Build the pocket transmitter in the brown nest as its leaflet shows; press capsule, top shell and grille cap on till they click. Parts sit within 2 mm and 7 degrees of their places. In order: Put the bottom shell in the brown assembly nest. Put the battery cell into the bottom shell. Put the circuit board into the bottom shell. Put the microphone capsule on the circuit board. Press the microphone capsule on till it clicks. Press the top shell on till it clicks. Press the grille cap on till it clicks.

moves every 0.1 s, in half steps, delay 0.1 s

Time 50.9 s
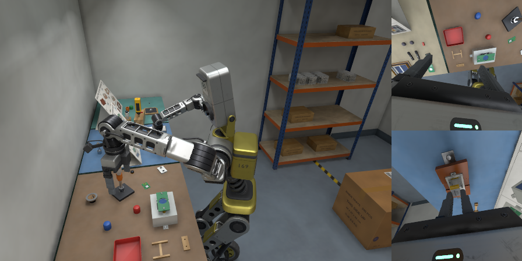C530 R443738629493593535402500479019e511664632 L440653423500600500518500598110e508614407

R499510498
R499514498497498499500
R497514499
R497514499497500499500
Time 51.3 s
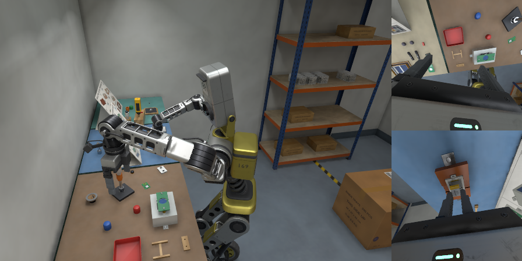C530 R442741628493594534402500478019e511665631 L440653423500600500518500598110e508614407

R499512498
R499508498
R500508500
R500508500
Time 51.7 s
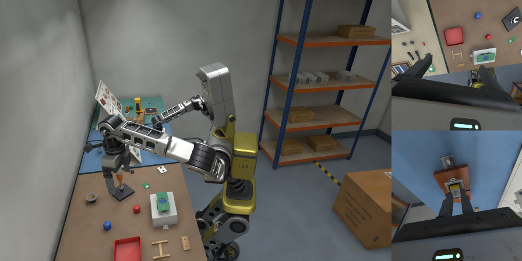C530 R442743628493594533402501479019e510666631 L440653423500600500518500598110e508614407

R500506500
hold
hold
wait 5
R500500500500500500510
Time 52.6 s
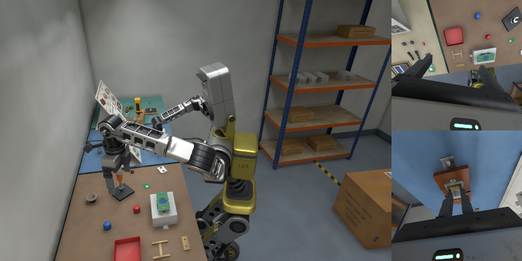C530 R442744628493594533402501479019e510667631 L440653423500600500518500598110e508614407

R500500500500500500506
hold
hold
R500494500
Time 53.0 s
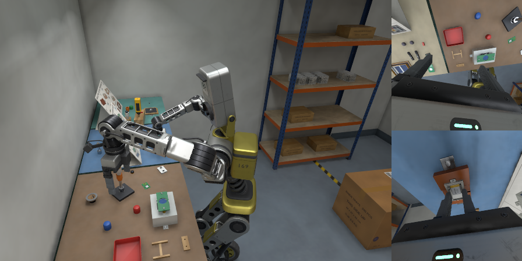C530 R442744628493594533402501479025e510667631 L440653423500600500518500598110e508614407

R500482500
R500472500
R500470500
R500476500
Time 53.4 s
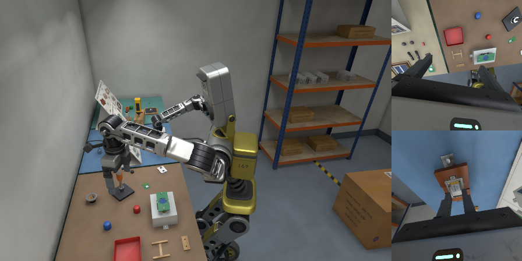C530 R442739628493594533402501479025e511665631 L440653423500600500518500598110e508614407

hold
hold
hold
R500490487498502501500
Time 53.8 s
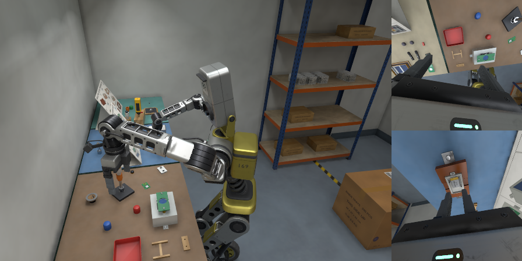C530 R442737628493594533402501479025e511664632 L440653423500600500518500598110e508614407

R499480470497508499500
R497466446496514500500
R495458425495518498500e471476481
R496464409493522499500e461478474
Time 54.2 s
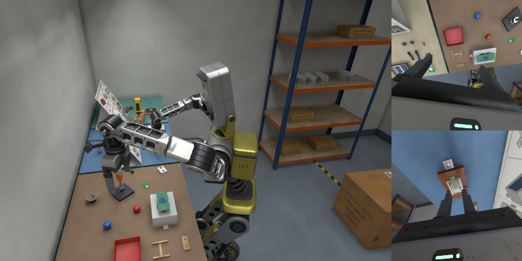C530 R442732619496595531401500486025e507661629 L440653423500600500518500598110e508614407

R496474400493526499500e456484468
R497482397493528499500
R498484394491528500500
R500484394491528500500
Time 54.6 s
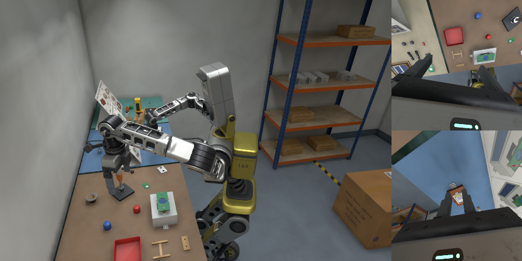C530 R441726597502597526400500506025e498659622 L440653423500600500518500598110e508614407

R500486394492530502500
R498492394490532503500e459496455
R498498394490532503500e459496451
R498504394490532503500
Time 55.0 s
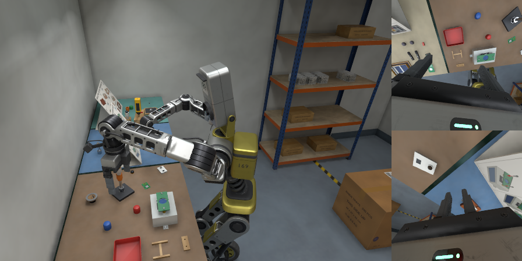C530 R441724574506598519404500529025e488658611 L440653423500600500518500598110e508614407

R500514394490534503500
R498524394489536505500
R499532396490536507500
R499538401490538507500e472518447
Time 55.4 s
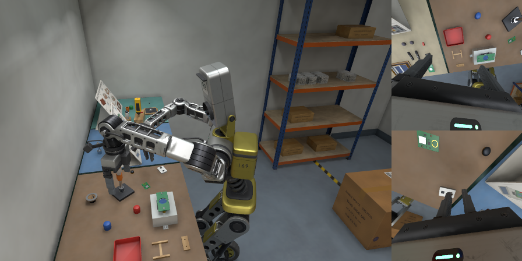C530 R440727550506599510415500553025e480663599 L440653423500600500518500598110e508614407

R497540406490538507500
R498540421492532506500
R498538436494528505500
R498530454496522506500
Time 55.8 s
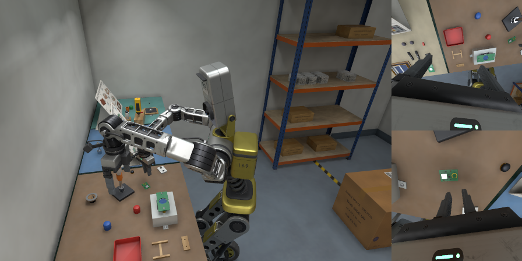C530 R440736531504600503432500573025e475668589 L440653423500600500518500598110e508614407

R500524467495516504500
R499516479497510504500
R498512487499506503500
R501508493498504501500
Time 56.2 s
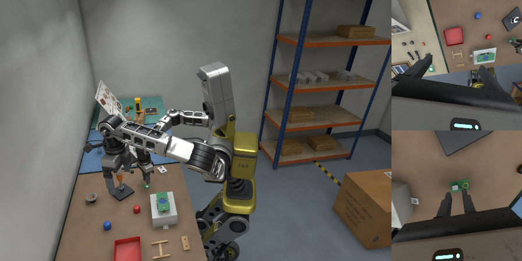C530 R440741524501600500441500580025e474671585 L440653423500600500518500598110e508614407

R500506496498504501500
hold
hold
hold
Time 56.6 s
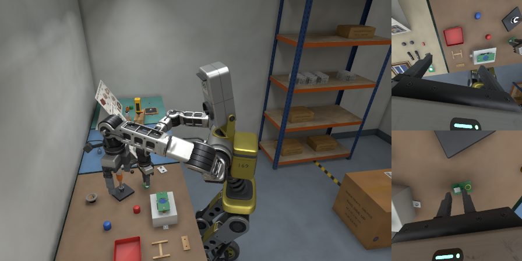C530 R440742523500600500442500582025e474671585 L440653423500600500518500598110e508614407

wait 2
R501508502
R501518502
R499522503
R500520500502498499500
R500516500
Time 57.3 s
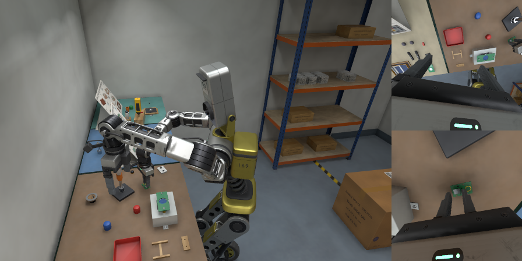C530 R440746524500600500442500582025e474674584 L440653423500600500518500598110e508614407

R500512500500500500495
R500510500
R500508500
R500504500
